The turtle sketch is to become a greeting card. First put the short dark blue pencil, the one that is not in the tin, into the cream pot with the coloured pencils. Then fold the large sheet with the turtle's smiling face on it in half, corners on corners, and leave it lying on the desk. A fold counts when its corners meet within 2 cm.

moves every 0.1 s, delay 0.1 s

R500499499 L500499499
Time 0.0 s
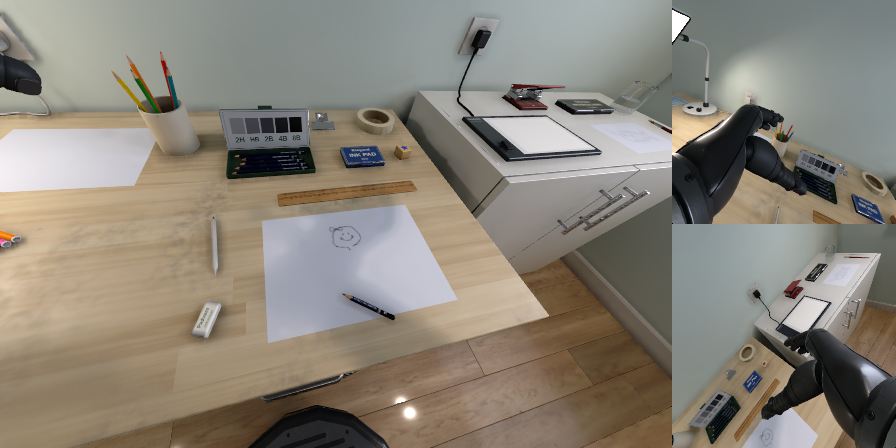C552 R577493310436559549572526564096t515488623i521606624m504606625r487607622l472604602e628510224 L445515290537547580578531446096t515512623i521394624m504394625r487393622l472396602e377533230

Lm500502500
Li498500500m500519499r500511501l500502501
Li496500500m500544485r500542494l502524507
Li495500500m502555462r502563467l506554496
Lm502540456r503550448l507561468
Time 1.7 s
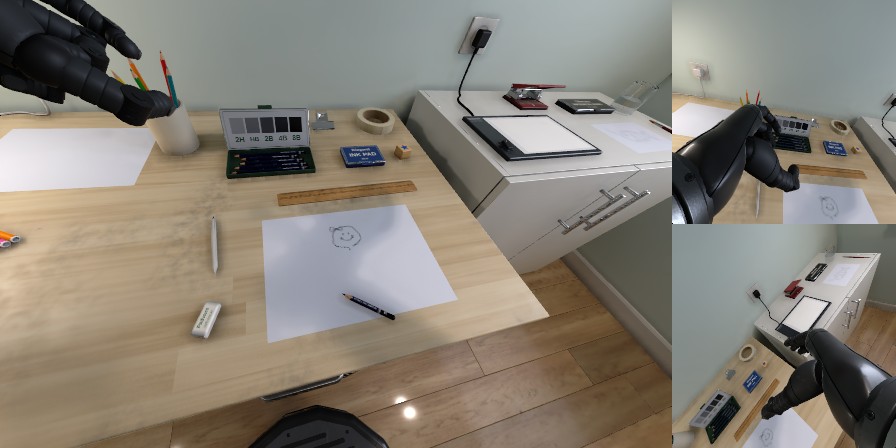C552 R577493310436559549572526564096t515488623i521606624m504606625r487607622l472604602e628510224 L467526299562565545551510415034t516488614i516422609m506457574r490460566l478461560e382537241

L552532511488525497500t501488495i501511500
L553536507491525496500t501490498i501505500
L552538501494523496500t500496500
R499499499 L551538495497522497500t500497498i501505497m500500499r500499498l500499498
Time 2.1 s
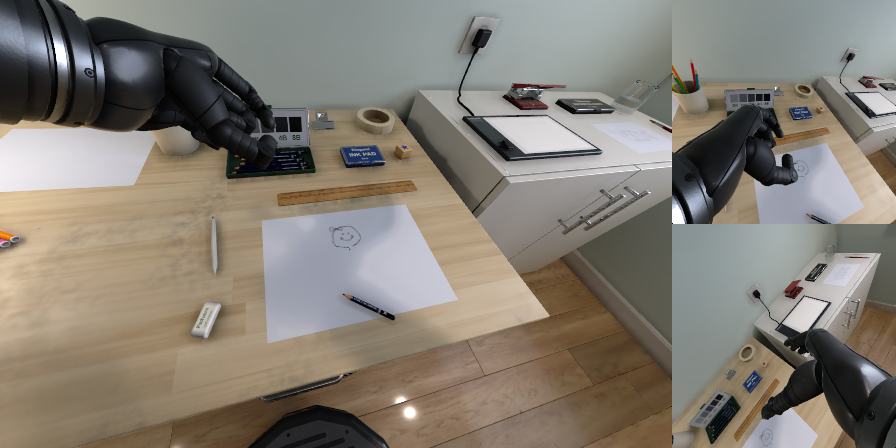C552 R577493310436559549572526564096t515488623i521606624m504606625r487607622l472604602e628510224 L489540302574566509518494402016t517476606i517433608m506457574r490460566l478461560e391546253

L549538490501520497500t500504500i500502500m501500500r500499500l501500500e521529517
L547539485504517498500t501498500m500500501e520529513
L539534483506514498500t500498500i500501500m500500501r500500501e518527510
L529525484506510499500t501489497i502509496m500500498r500500498l500500498e514522506
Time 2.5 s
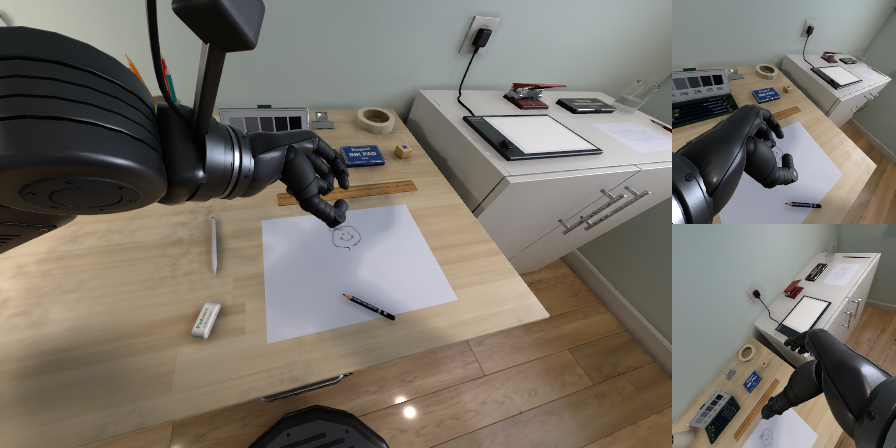C552 R577493310436559549572526564096t515488623i521606624m504606625r487607622l472604602e628510224 L509557298576564489490495401015t517475606i518435608m506457574r490459566l479461560e400558260

L516516490504506499500t500499500i500499500m500499500r500501500l499500500e508514503
Lt500498500i500501500r500500499l500500499
L500501498t500502502i499495503m500500501r500500501l500500501
Lt500501501i499497501
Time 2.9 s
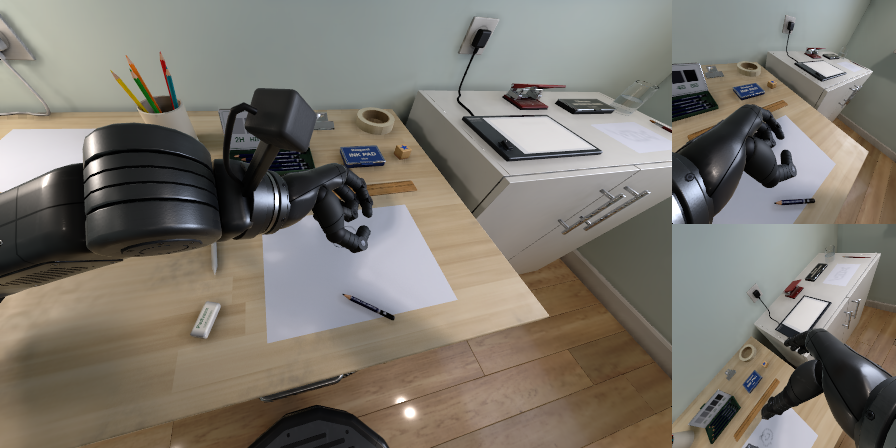C552 R577493310436559549572526564096t515488623i521606624m504606625r487607622l472604602e628510224 L516562295576564487483500402009t517471606i518437607m506456574r490460565l479461559e404564262

hold
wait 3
L499498499
hold
hold
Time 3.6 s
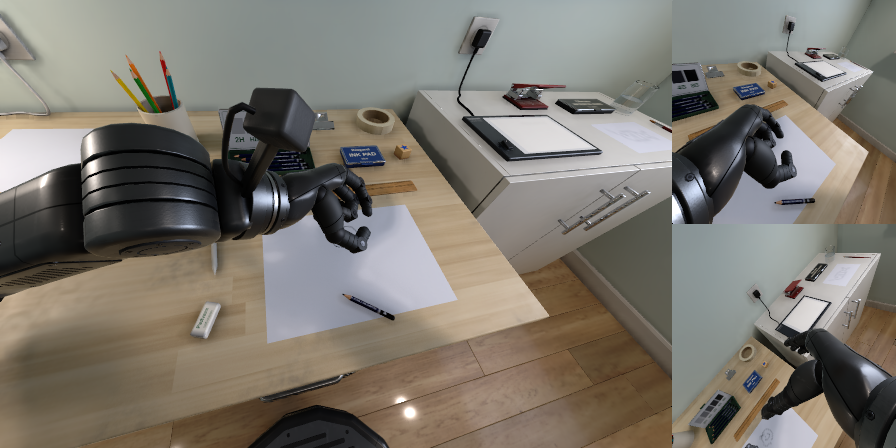C552 R577493310436559549572526564096t515488623i521606624m504606625r487607622l472604602e628510224 L516562295576564487483500401011t518472607i517434608m506456574r490460566l479461560e403564262

L499500498500500501500
L499507493501503504500
L500515486503506508500
L500524479504509512500
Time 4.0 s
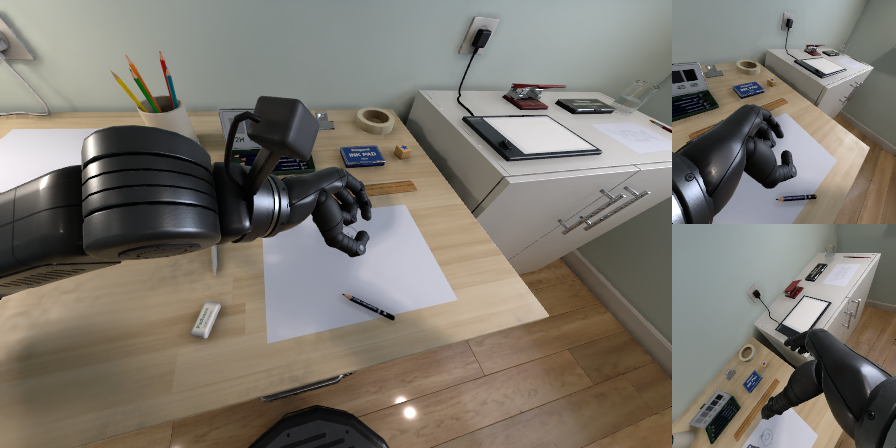C552 R577493310436559549572526564096t515488623i521606624m504606625r487607622l472604602e628510224 L515564293573567485480500402011t518472607i517434608m506456574r490460566l479461560e403564262

L501531474505511515500
L501533473505511516500
L500531476505510514500
L500525483503507510500
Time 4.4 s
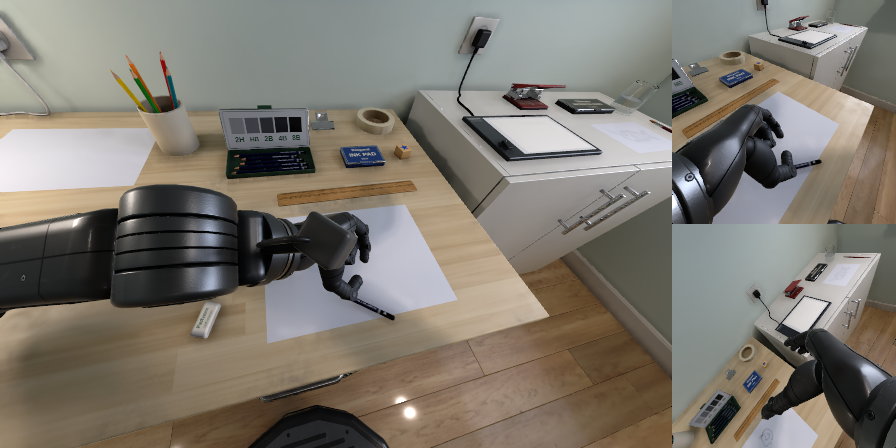C552 R577493310436559549572526564096t515488623i521606624m504606625r487607622l472604602e628510224 L515576284558580481468501405011t518472607i517434608m506456574r490460566l479461560e404564263

L500518490501504506500
L500515495e500503499
L499514497501501501500e498506498
L499513498e498509497
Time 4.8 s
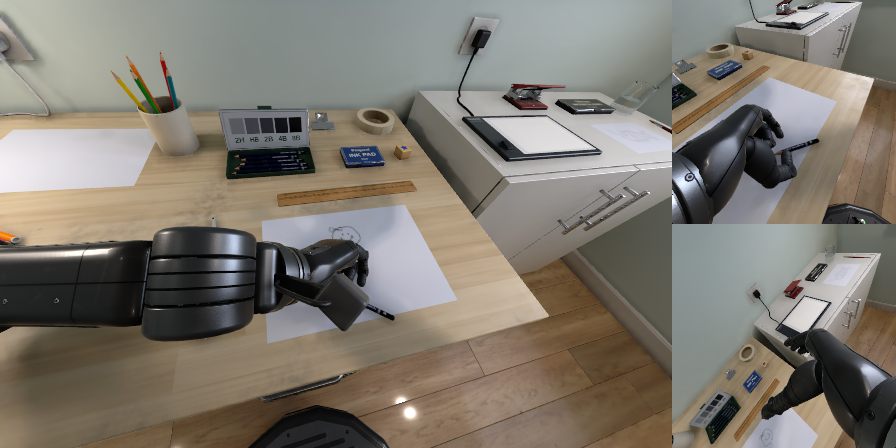C552 R577493310436559549572526564096t515488623i521606624m504606625r487607622l472604602e628510224 L515586280548585479461499408011t518472607i517434608m506456574r490460566l479461560e405565263

L499513499e499510498
L500507499
hold
L500501499
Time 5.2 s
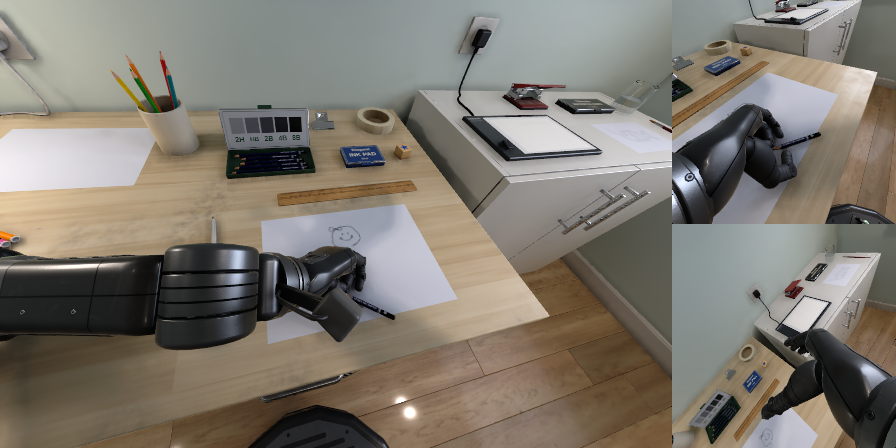C552 R577493310436559549572526564096t515488623i521606624m504606625r487607622l472604602e628510224 L515590279548586480461500408011t518472606i517434607m506456574r490460566l479461560e405568263

hold
Li500501501
hold
L499500499t499500501
L499499499t499495500i500505500
hold
Li501505500
Li501505500
